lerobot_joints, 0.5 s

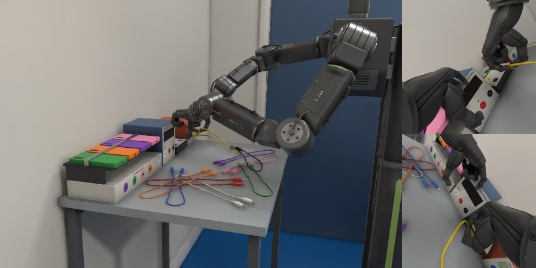R joints 79 18 -105 85 44 -45 60, 577 30 911, 5 1 -100, 87 49 5, 0, tips 14 31 90, 16 46 92, 5 36 56, -8 35 50, -18 34 46. L joints 23 24 -22 95 40 -46 -9, 612 131 938, 37 -21 -91, -78 46 -42, 44, tips 13 0 101, 13 -78 102, 6 -36 63, -8 -34 56, -17 -33 50. Torso joints 785. Base. Camera 175 1392 1255, 27 -93 -24, -96 -28 1
{"right_j1.pos": 79.3, "right_j2.pos": 18.0, "right_j3.pos": -104.8, "right_j4.pos": 84.8, "right_j5.pos": 44.1, "right_j6.pos": -45.2, "right_j7.pos": 60.0, "right_grip.pos": 0, "right_thumb_x.pos": 14.2, "right_thumb_y.pos": 31.0, "right_thumb_z.pos": 90.4, "right_index_x.pos": 15.5, "right_index_y.pos": 46.3, "right_index_z.pos": 91.7, "right_middle_x.pos": 5.4, "right_middle_y.pos": 36.4, "right_middle_z.pos": 56.2, "right_ring_x.pos": -8.0, "right_ring_y.pos": 35.0, "right_ring_z.pos": 50.4, "right_little_x.pos": -18.1, "right_little_y.pos": 34.3, "right_little_z.pos": 45.6, "left_j1.pos": 23.4, "left_j2.pos": 23.7, "left_j3.pos": -22.2, "left_j4.pos": 95.0, "left_j5.pos": 39.6, "left_j6.pos": -45.7, "left_j7.pos": -9.4, "left_grip.pos": 55, "left_thumb_x.pos": 12.8, "left_thumb_y.pos": -0.4, "left_thumb_z.pos": 100.9, "left_index_x.pos": 12.9, "left_index_y.pos": -78.0, "left_index_z.pos": 101.5, "left_middle_x.pos": 5.6, "left_middle_y.pos": -36.4, "left_middle_z.pos": 62.7, "left_ring_x.pos": -8.1, "left_ring_y.pos": -34.2, "left_ring_z.pos": 55.7, "left_little_x.pos": -17.5, "left_little_y.pos": -32.7, "left_little_z.pos": 49.8, "t1.pos": 784.9, "forward.pos": 0.0, "left.pos": 0.0, "turn_left.pos": 0.0}

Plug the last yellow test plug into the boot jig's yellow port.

{"right_j1.pos": 71.2, "right_j2.pos": 17.4, "right_j3.pos": -92.3, "right_j4.pos": 71.5, "right_j5.pos": 42.5, "right_j6.pos": -39.9, "right_j7.pos": 81.1, "right_grip.pos": 0, "right_thumb_x.pos": 14.4, "right_thumb_y.pos": 34.1, "right_thumb_z.pos": 89.1, "right_index_x.pos": 15.9, "right_index_y.pos": 43.2, "right_index_z.pos": 89.9, "right_middle_x.pos": 5.4, "right_middle_y.pos": 36.5, "right_middle_z.pos": 56.4, "right_ring_x.pos": -8.0, "right_ring_y.pos": 35.0, "right_ring_z.pos": 50.4, "right_little_x.pos": -17.9, "right_little_y.pos": 34.3, "right_little_z.pos": 45.7, "left_j1.pos": 23.4, "left_j2.pos": 23.8, "left_j3.pos": -22.2, "left_j4.pos": 95.1, "left_j5.pos": 39.6, "left_j6.pos": -45.8, "left_j7.pos": -9.3, "left_grip.pos": 55, "left_thumb_x.pos": 12.9, "left_thumb_y.pos": -1.1, "left_thumb_z.pos": 100.6, "left_index_x.pos": 13.0, "left_index_y.pos": -77.6, "left_index_z.pos": 101.5, "left_middle_x.pos": 5.6, "left_middle_y.pos": -36.4, "left_middle_z.pos": 62.8, "left_ring_x.pos": -8.1, "left_ring_y.pos": -34.3, "left_ring_z.pos": 55.7, "left_little_x.pos": -17.7, "left_little_y.pos": -33.1, "left_little_z.pos": 49.5, "t1.pos": 784.4, "forward.pos": 0.0, "left.pos": 0.0, "turn_left.pos": 0.0}
